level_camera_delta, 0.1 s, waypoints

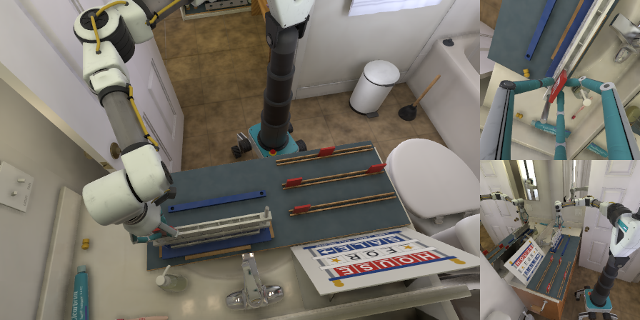R -243 703 162, -1 100 3, 15 3 -99, 21, tips 0 -19 199, 13 9 198, -13 9 198. Base. Camera 945, -4 88 47, 100 5 0

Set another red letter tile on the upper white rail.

R501484498500500500505t500498501i504501502m496501501 B500501500
